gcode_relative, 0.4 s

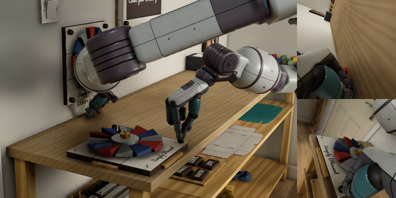R 445 164 49, 1 5 -100, 52 86 5, 0, tips 19 53 152, 25 64 155, 9 56 79. L 864 157 21, 58 13 -80, -25 97 -3, 2, tips 21 -43 154, 24 -75 156, 9 -54 86. Base. Camera -402 1255 531, 65 -72 -27, -74 -67 2

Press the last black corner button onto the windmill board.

T1 G91 G1 X57.1 Y-47.6 Z28.9 A0.0 B0.0 C5.4 S14.7
T1 M100 (thumb) -3.8 -42.8 12.5
T1 M100 (index) -7.6 45.6 13.7
T1 M100 (middle) 0.0 -0.8 11.9
T2 G91 G1 X0.0 Y0.0 Z0.0 A0.0 B0.0 C0.0 S0.0
